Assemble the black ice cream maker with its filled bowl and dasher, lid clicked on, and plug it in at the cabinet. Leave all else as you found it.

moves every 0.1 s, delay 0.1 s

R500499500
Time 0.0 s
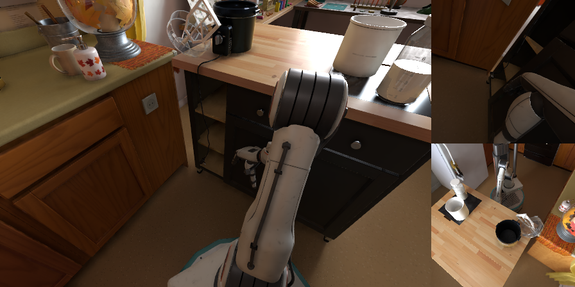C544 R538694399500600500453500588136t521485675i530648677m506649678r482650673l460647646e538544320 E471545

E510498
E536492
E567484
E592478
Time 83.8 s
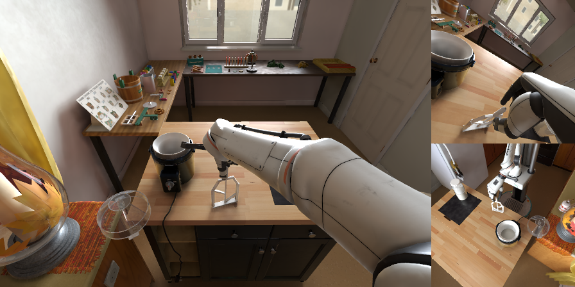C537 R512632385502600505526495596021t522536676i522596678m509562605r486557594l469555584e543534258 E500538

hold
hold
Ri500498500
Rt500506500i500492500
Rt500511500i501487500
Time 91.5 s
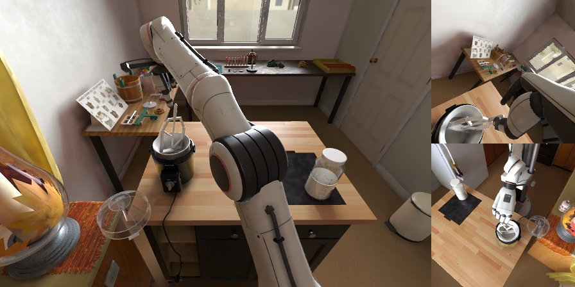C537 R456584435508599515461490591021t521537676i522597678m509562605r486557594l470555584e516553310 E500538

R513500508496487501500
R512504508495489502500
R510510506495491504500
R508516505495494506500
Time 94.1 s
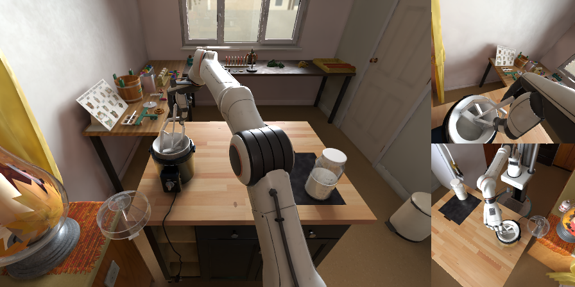C537 R462608440488599495437496577022t521536676i522597678m509562605r486557594l470555584e524560322 E500538

Rt500503500i500496500
Rt500503500i500496500
Ri500496500
Rt500503500i500496500
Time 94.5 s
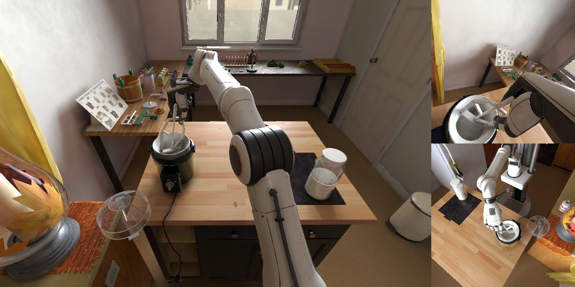C537 R462608440488599495437496577015t522541676i522592678m509562605r486557594l470555584e524560322 E500538

Rt500503500i500496500
Rt500503500i500495500
Rt500503500i500495500
Rt499503500i500495500
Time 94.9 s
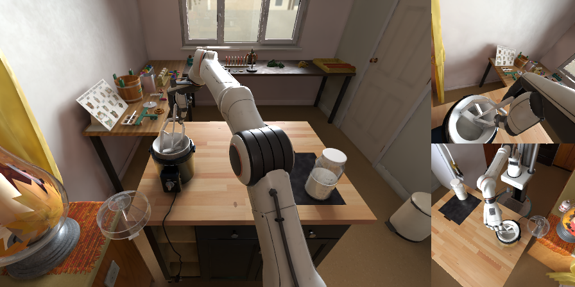C537 R462608440488599495437496577009t522544676i522587678m509562605r486557594l470555584e524560322 E500538

Rt499503500i500495500
Rt500503500i501495500
Rt500503500
Rt500503500i500498500
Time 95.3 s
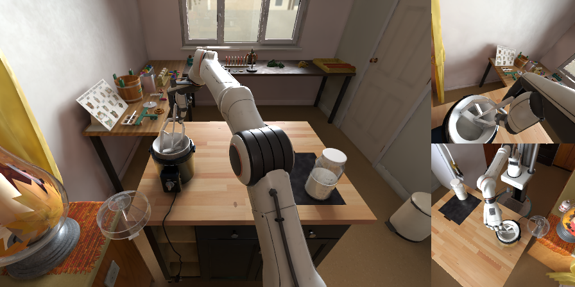C537 R462608440488599495437496577002t521548676i523581678m509562605r486557594l470555584e524560322 E500538

Rt500503500
Rt500504500
hold
Ri501496499
Rt500504498i501492497m500500497r500501497l500501497
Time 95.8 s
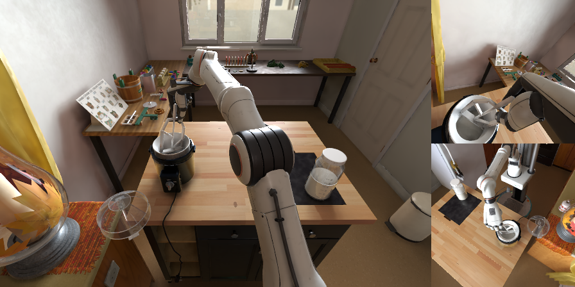C537 R462608440488599495437496577000t521552676i523579678m509562605r486557594l470555584e524560322 E500538

Rt501508497i502489496m500499495r500500496l501501496
Rr500500496
Rm500500495r500500496l501501496
Ri501492498m500500495r500500496
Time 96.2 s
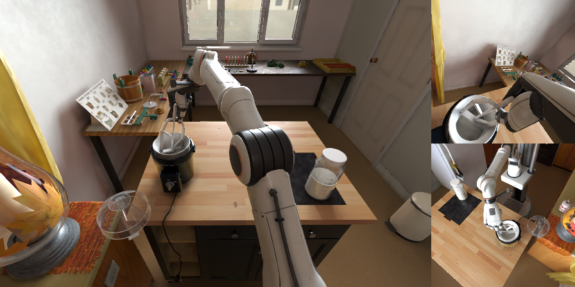C537 R462608440488599495437496577000t522552676i523577678m509561601r486557590l470556581e524560322 E500538

Rr499500496l501501497
R501498498m500500496r499501496l500501497
R500495495502500499500m500500496r500501496l500501497
R499492493504500497500
